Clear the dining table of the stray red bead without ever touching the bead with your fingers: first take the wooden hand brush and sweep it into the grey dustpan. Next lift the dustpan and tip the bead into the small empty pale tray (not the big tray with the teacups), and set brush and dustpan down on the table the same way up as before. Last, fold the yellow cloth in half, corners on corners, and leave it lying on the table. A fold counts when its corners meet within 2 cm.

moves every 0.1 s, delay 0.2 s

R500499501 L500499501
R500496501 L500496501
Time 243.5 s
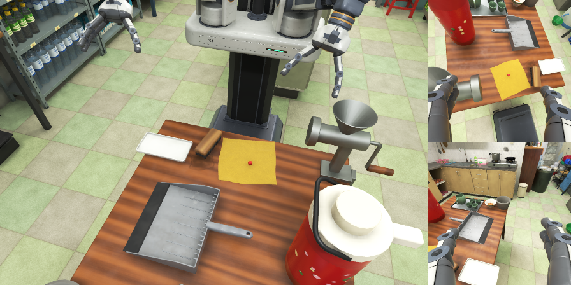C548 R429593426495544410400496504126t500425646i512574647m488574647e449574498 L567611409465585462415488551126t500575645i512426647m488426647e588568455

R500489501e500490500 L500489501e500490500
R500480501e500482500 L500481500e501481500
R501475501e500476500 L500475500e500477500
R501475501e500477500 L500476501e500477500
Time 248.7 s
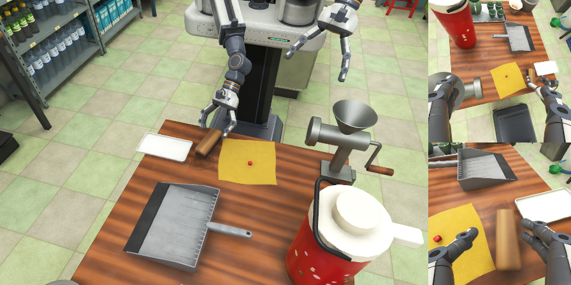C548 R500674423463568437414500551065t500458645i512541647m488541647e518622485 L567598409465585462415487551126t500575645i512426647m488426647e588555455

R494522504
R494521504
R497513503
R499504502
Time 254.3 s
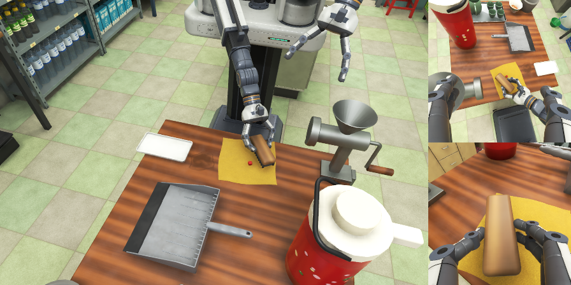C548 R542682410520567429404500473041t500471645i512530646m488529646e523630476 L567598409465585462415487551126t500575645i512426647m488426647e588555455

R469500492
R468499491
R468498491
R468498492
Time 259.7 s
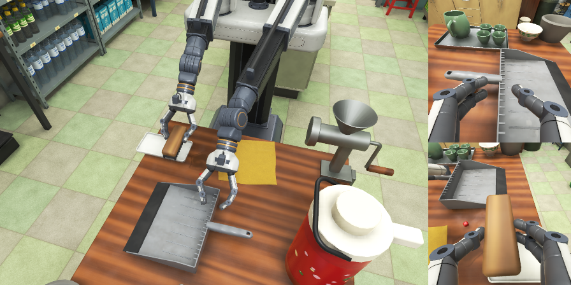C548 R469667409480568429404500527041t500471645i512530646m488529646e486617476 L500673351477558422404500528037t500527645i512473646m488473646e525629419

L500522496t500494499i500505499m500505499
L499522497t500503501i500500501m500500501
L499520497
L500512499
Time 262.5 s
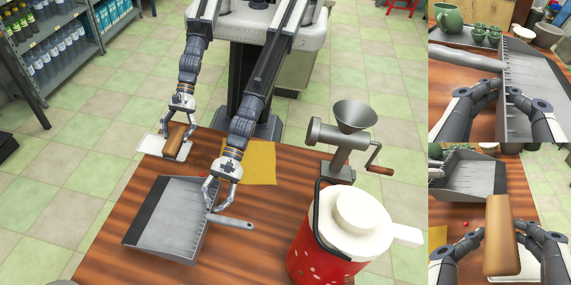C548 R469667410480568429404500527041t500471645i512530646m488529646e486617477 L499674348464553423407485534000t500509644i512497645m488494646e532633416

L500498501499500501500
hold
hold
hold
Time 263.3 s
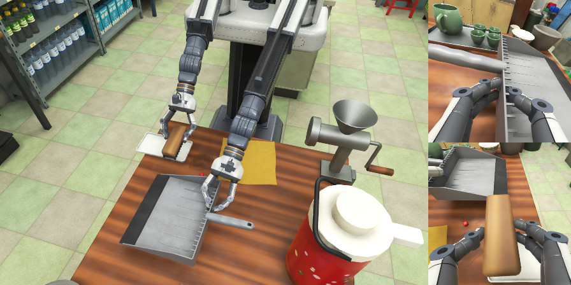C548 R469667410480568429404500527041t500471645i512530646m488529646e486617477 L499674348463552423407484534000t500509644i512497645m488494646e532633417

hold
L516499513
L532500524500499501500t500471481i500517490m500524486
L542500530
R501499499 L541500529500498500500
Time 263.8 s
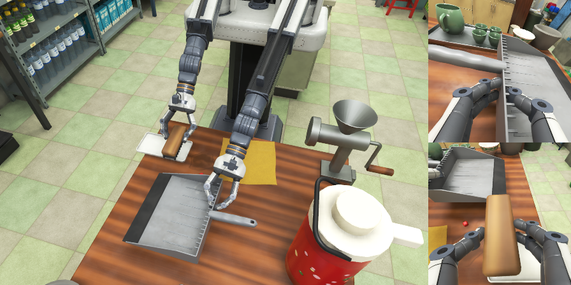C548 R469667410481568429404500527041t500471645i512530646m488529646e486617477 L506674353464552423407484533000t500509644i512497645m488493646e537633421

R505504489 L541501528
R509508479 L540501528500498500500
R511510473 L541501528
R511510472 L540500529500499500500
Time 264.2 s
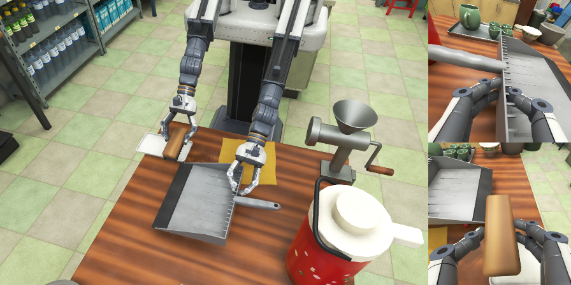C548 R471669405480568429404500527041t500471645i512530646m488529646e487619472 L523675365466552422406485531000t500509644i512497645m488493646e551633434

R511511473 L540500529500499500500
R511511473500499500500 L540501528500498500500
R511510473 L541501528500498500500
R511509475 L538500527
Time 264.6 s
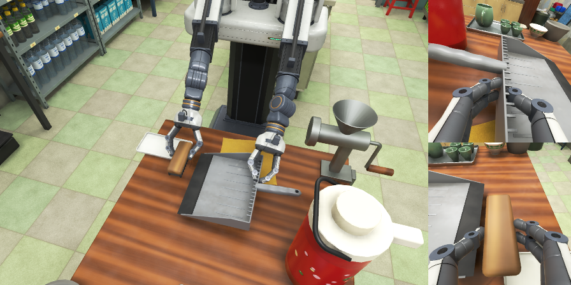C548 R475674393481568429404500526041t500471645i512530646m488529646e490624460 L539676376467553421406485529000t500509644i512497645m488493646e565632446

R507505485t500532488 L524499517500499500500
R502501495 L509499507i500517491
R500499501499499500500
hold
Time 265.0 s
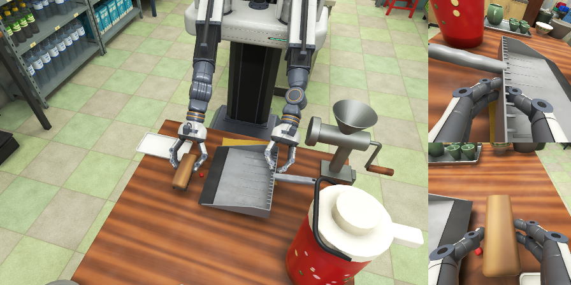C548 R478677386481568429403500526041t500471645i512529646m488529646e492627453 L550677383469553421405486528000t500509644i512497645m488493646e573632453

hold
hold
hold
L499497500
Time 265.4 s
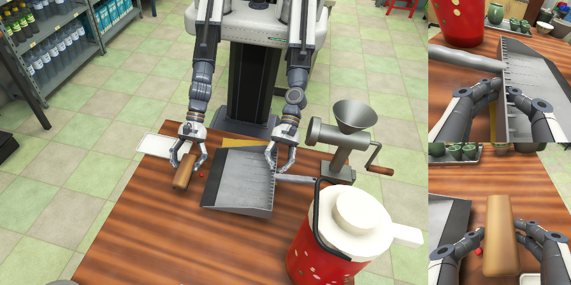C548 R478677386481567429403500525041t500471645i512529646m488529646e492627454 L550677383469553421405486528000t500509644i512497645m488493646e573632453

hold
hold
hold
R500504501 L501503501
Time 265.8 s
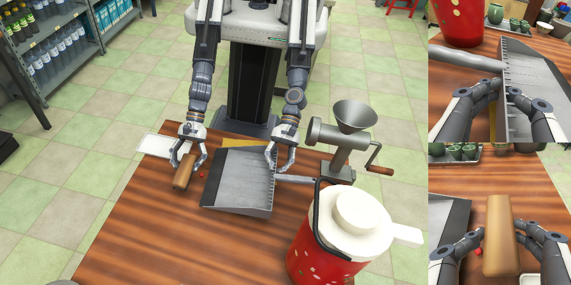C548 R478677386481567429403500525041t500471645i512529646m488529646e492627454 L550677383469553421405486528000t500509644i512497645m488493646e572632453

R500511501500501499500 L501510500499501500500
R500514501 L502514500
R501513500 L502513500499501500500
R509508499 L501506501
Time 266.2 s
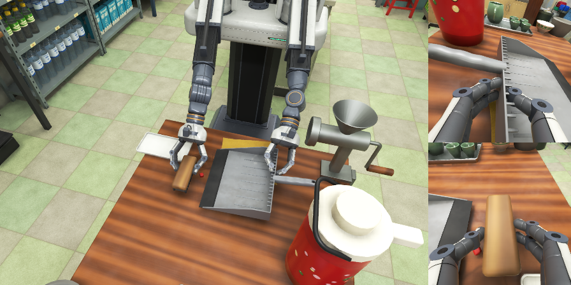C548 R478681386481568429403501526041t500471645i512529646m488529646e492630453 L550681383469553421405487529000t500509644i512497645m488493646e573636452

R518502497 L500501501
R521498496
R519497495
R518498496 Li500516492
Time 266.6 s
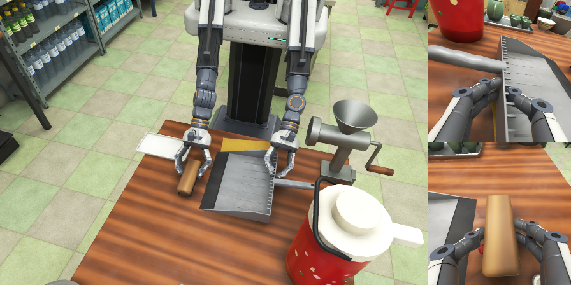C548 R483683385481568429403501526041t500471645i512529646m488529646e497633452 L550683383468552421405487529000t500509644i512496645m488494646e573638452

R518497496
R518497496
R518496496
R518496497
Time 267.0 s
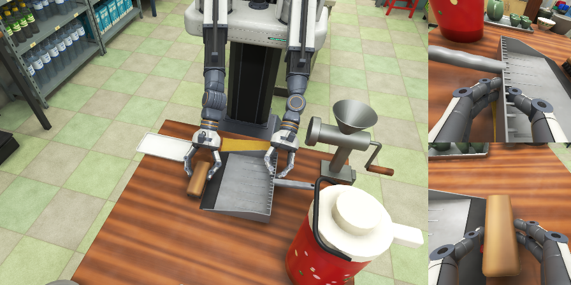C548 R491683382481568429403501526041t500471645i512529646m488529646e503632450 L550683383468552421405487529000t500509644i512496645m488494646e573638452

R517495497499500499500
R518495496
R518495496
R518496496
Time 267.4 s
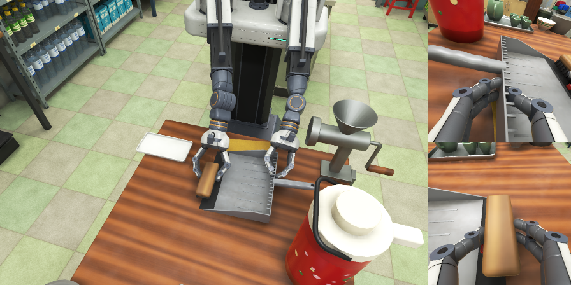C548 R498682381482567428404502526041t500471645i512529646m488529646e509632448 L550683383468552421405487529000t500509644i512496645m488494646e573638452

R516496497
R509492498
R500487501
R490483504
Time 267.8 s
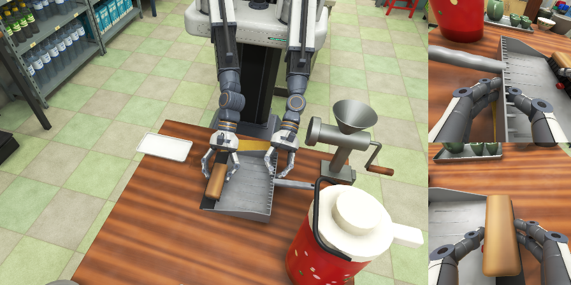C548 R505680379482567428404502526041t500471645i512529646m488529646e514630447 L550683383468552421405487529000t500509644i512496645m488494646e573638452

R482481506
R477480507
R475481507
R483488505
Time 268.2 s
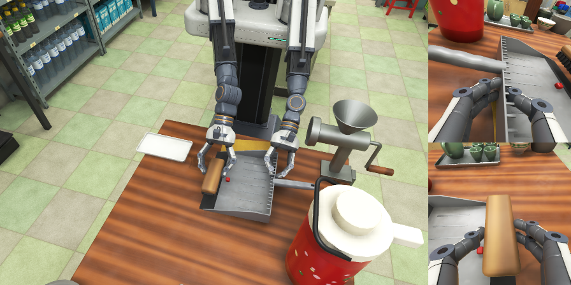C548 R498673381482567428403502526041t500471645i512529646m488529646e508625449 L550683383468552421405487529000t500509644i512496645m488494646e573638452

hold
hold
hold
R494481497502497501500 L499488501501501504500
R487463493503494501500 L496480502501502506500
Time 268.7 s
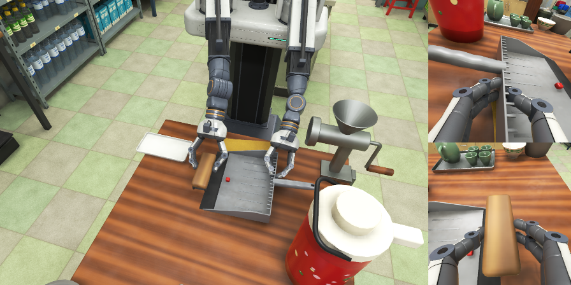C548 R494671382482567428403502526041t500471645i512529646m488529646e505622450 L550683383468552421405487529000t500509644i512496645m488494646e573638452

R483453490503492500500 L482480506501505505500
R484454490503491500500 L466486509500509503500
R483455490502489500500 L456490511499511501500
R483455490501488499500 L454492511499512499500
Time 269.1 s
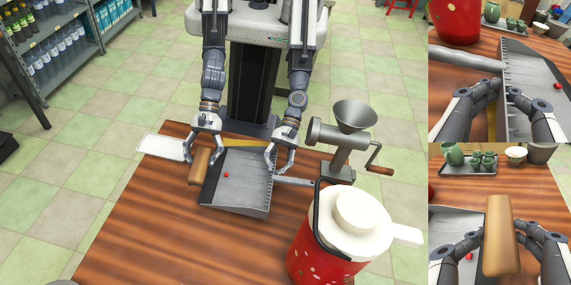C548 R489657378488570430402500518041t500471645i512529646m488529646e497608446 L545677384462552424408482534000t500509644i512497645m488493646e571633452

R483455490499487499500 L454493511499513499500
R484455490498485499500 L456493511499514498500
R484456491497484499500 L461488511497513496500
R485460492496485499500 L468483511495511492500
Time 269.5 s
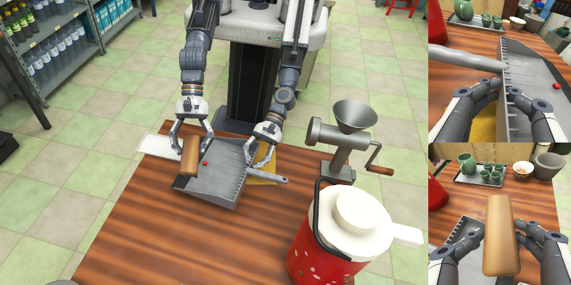C548 R482639374501571429400501500041t500471645i512529646m488529646e484593442 L526675389450552431415484550000t500509644i512497645m488493646e562631452

R490474495496491500500 L478479510493506490500
L487477508492502488500
L491476507491499489500
R501498502500500500500 L491477507492499490500
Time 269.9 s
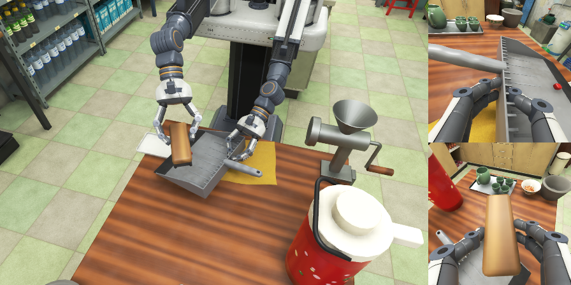C548 R478626371513567427401501483041t500471645i512529646m488529646e476585440 L514669392449554433420499561000t500509644i512497645m488493646e554625455

L491479507492499491500
L491480507493498491500
L491481507493498492500
L494486505495498495500
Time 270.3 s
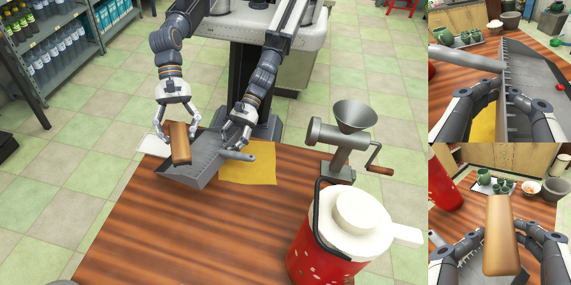C548 R478625371514567427401501483041t500471645i512529646m488529646e476585440 L511661395458553426421518558000t500509644i512497645m488493646e547618461

hold
hold
Lt500470480i500515492
hold
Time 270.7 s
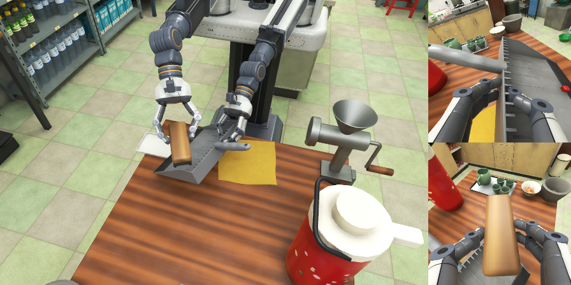C548 R478626371514567427401501483041t500471645i512529646m488529646e476585440 L509657396463552423421527555000t500509644i512497645m488493646e544617463

hold
L501498501
L501498502
L501498502
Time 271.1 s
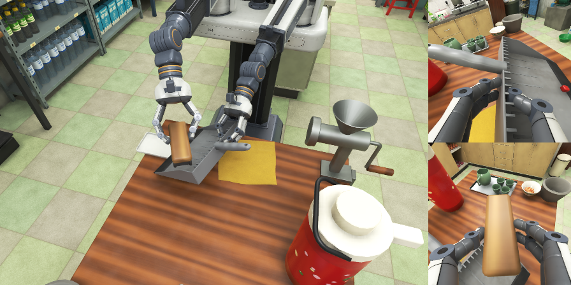C548 R478626371513567427401501483041t500471645i512529646m488529646e476585440 L509657396463552423421527555000t500509644i512497645m488493646e544617463

hold
hold
L496495504497499496500
L491492507493498493500
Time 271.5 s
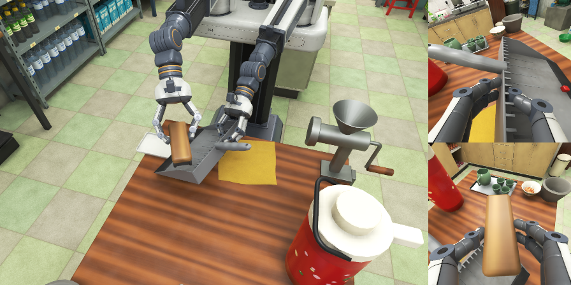C548 R478626371513567427401501483041t500471645i512529646m488529646e476585440 L509657396463552423421527556000t500509644i512497645m488493646e544617463

L487489509491497491500
L487488509491497491500
L488487509490497491500
L489487509490497491500
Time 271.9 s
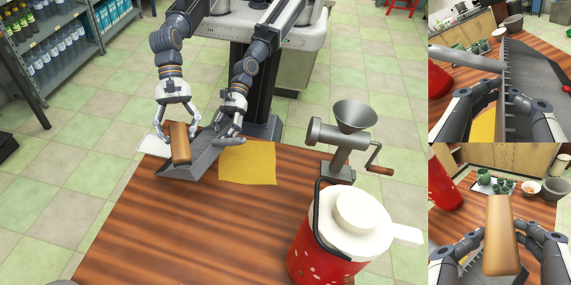C548 R478626371513567427401501483041t500471645i512529646m488529646e476585440 L506654398471548417423540550000t500509644i512497645m488493646e537616468

L492491506493498494500
L496495503
R501499501
hold
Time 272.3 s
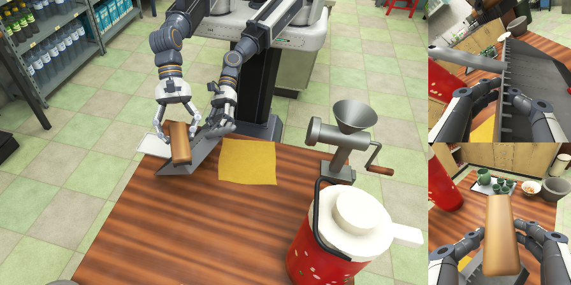C548 R478626371513567427401501483041t500471645i512529646m488529646e476585440 L502650400479541411427554542000t500509644i512496645m488493646e531617472

L501498501499500500500
L499496503498500498500
L496493505496500496500
L493492506494500495500
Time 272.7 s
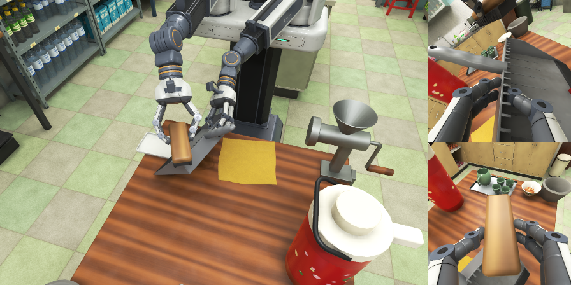C548 R478626371513567427401501483041t500471645i512529646m488529646e476585440 L502650401479540411428555542000t500509644i512496646m488493646e530617473

L492492507494499495500
L492492507495499495500
L492492507495499495500
L492492506495498495500
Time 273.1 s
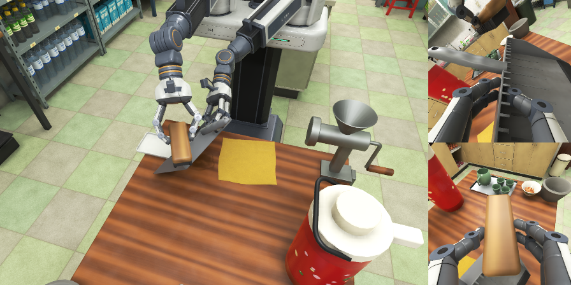C548 R478626371513567427401501483041t500471645i512529646m488529646e476585440 L498647403483534408432564536000t500508644i512496646m488493646e526617476

L492492507495498495500
L492492507495499495500
L492492507495499495500
L492492506494499495500
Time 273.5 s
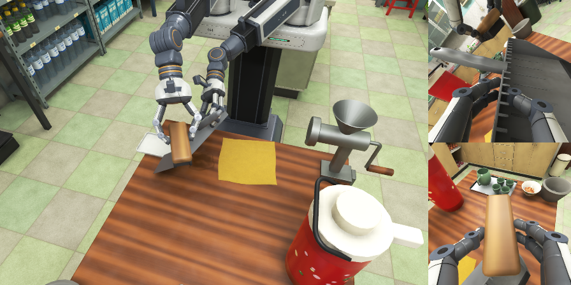C548 R478626371513567427401501483041t500471645i512529646m488529646e476585440 L495644405487529405437571530000t500508644i512496646m488493646e521618478

L492492506494499495500
L495494505
hold
hold
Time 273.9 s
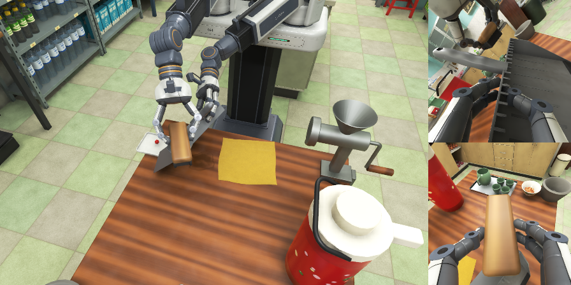C548 R478626371513567427401501483041t500471645i512529646m488529646e476585440 L492642407490523403442577524000t500508644i512496646m488493646e517619481

hold
hold
L509496495505501506500
L517493489510501511500
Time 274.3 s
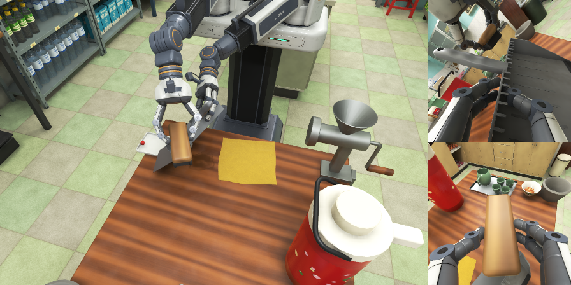C548 R478626371513567427401501483041t500471645i512529646m488529646e476585440 L492642407490523403442577524000t500508644i512496646m488493646e517619481

L520494484512501514500
L517498481512502515500
L512506474511501516500
L508513468510499517500
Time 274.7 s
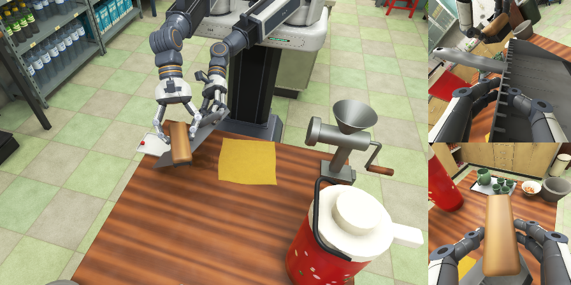C548 R478626371514567427401501483041t500471645i512529646m488529646e476585440 L499641401483536408430561537000t500508644i512496646m488493646e526612474

L503522462509497517500
R501500503500501500500 L501526459508497517500
R505512515501507500500 L500528458508497517500
R509526528502513501500 L500529458509496517500
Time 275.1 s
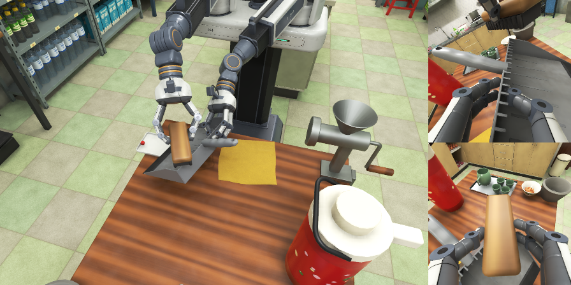C548 R478626371513568427401501483041t500471645i512529646m488529646e476586440 L500650386476543413417538541000t500508644i512496646m488493646e529616458

R512535535502515501500 L500529458509496517500
R512537535502515501500 L500528458508497517500
R512538532501514501500 L500528459508497518500t500472482m500526486
R513539528500513502500 L500528459509497517500
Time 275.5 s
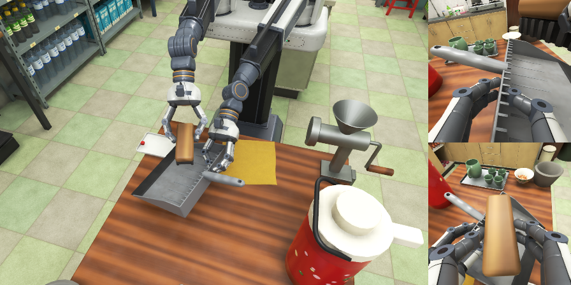C548 R481640383498570428400501503041t500471645i512529646m488529646e487596452 L500663368470548417409512540000t500508644i512496646m488493646e530626438

R512541525499511501500 L500528460508496516500
R512542523499509501500 L500529463507497516500
R512543522499508500500 L500525475505498512500
R512543521499507500500 L500518487503499506500
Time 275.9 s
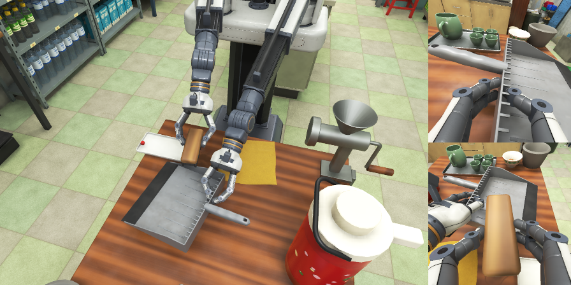C548 R486658394486569429402499519041t500471645i512529646m488529646e497610462 L499677351463550422407486535000t500508644i512496646m488493646e532637420

R510542519498505499500 L499515498
R509539516498503499500 L499515501
R506530510499502499500 L499509501500500502500
R503521505 L500502501
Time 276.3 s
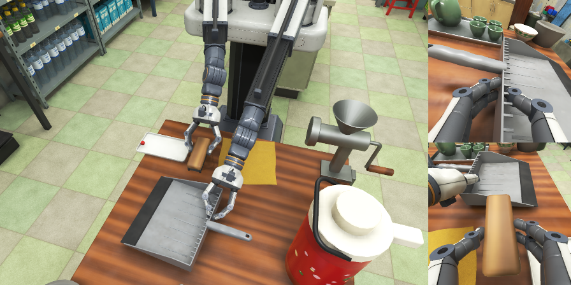C548 R490676401481567429404501527041t500471645i512529646m488529646e502625469 L499685347461550423408481534000t500508644i512496646m488493646e533644415

R501516503
R501515502t500526491i500477493m500478493 L499498502500500500500t500476486i500513494m500521489
R500509501t500510497i500491498m500491498 Lt500490496i500505498m500509497
R500503501t500499500i500501500m500501500 Lt500501500i500499500m500499500
